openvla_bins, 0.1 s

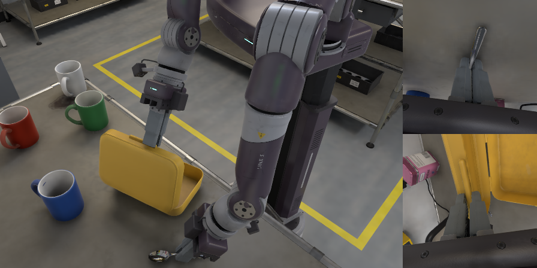R -103 12 718, -28 94 17, 39 -5 92, 9. L -37 252 717, -53 64 56, 5 68 -73, 6. Camera 694, -1 -73 -69

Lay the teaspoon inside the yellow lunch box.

128 128 128 128 128 128 18 128 126 126 129 128 128 0
